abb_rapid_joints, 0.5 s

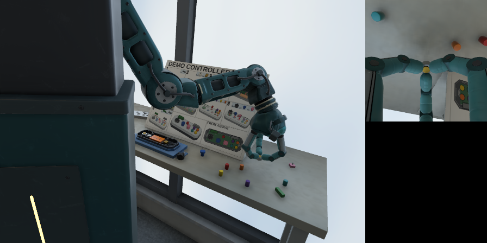R joints 78 24 78 -34 -81 -121, 119 -473 36, 1 0 -100, 75 66 1, 12, tips 0 -14 136, 12 7 137, -13 7 137. Torso joints 660. Base. Camera -400 -141 376, 91 -15 -38, -14 -99 6
MoveAbsJ [78.1,24.2,77.9,-34.1,-81.5,-120.6], vmax, fine, tool0;
g_MoveTo 11.9;
Set_thumb [0.0,-13.8,136.2];
Set_index [12.4,7.2,136.7];
Set_middle [-12.7,7.3,136.7];
Set_torso [659.7];
Set_base [0.0,0.0,0.0];

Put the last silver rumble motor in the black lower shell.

MoveAbsJ [73.8,5.2,111.0,-23.3,-83.1,-145.8], vmax, fine, tool0;
g_MoveTo 0.0;
Set_thumb [0.0,-10.6,133.5];
Set_index [6.4,4.2,132.5];
Set_middle [-6.7,4.3,132.5];
